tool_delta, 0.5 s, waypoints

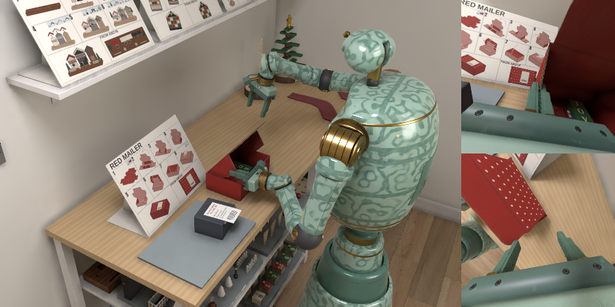R 111 862 1684, -22 97 6, -61 -19 77, 74. L 19 1024 1465, -86 9 50, 50 -2 86, 2. Base. Camera 1143, 0 54 84, 100 -1 0

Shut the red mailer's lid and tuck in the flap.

R599455506516490467506 L500500500500500499498
